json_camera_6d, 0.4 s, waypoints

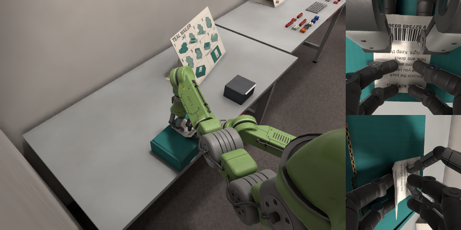R 90 60 1018, -59 5 80, -49 -82 -30, 15, tips 19 -18 148, 18 13 147, -18 12 146, -18 -18 148. L 38 40 1063, 1 68 73, -64 57 -52, 18, tips 19 19 144, 18 -15 144, -18 -14 143, -18 14 143. Base. Camera 893, -2 -68 -73
{"right": {"position": [0.090, 0.060, 1.018], "rotation": [-0.644, 0.570, -0.510, -0.485, -0.820, -0.303], "gripper": 0.015, "thumb": [0.019, -0.018, 0.148], "index": [0.018, 0.013, 0.147], "middle": [-0.018, 0.012, 0.146], "ring": [-0.018, -0.018, 0.148]}, "left": {"position": [0.038, 0.040, 1.063], "rotation": [0.767, 0.461, -0.447, -0.642, 0.566, -0.517], "gripper": 0.018, "thumb": [0.019, 0.019, 0.144], "index": [0.018, -0.015, 0.144], "middle": [-0.018, -0.014, 0.143], "ring": [-0.018, 0.014, 0.143]}, "base": [0.000, 0.000, 0.000]}

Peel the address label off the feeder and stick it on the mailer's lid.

{"right": {"position": [0.096, 0.060, 1.013], "rotation": [-0.642, 0.572, -0.510, -0.501, -0.817, -0.286], "gripper": 0.010, "thumb": [0.019, -0.014, 0.145], "index": [0.018, 0.009, 0.145], "middle": [-0.018, 0.010, 0.145], "ring": [-0.018, -0.015, 0.145]}, "left": {"position": [0.039, 0.051, 1.072], "rotation": [0.769, 0.456, -0.448, -0.639, 0.573, -0.513], "gripper": 0.029, "thumb": [0.018, 0.022, 0.146], "index": [0.018, -0.022, 0.146], "middle": [-0.018, -0.022, 0.146], "ring": [-0.018, 0.023, 0.147]}, "base": [0.000, 0.000, 0.000]}
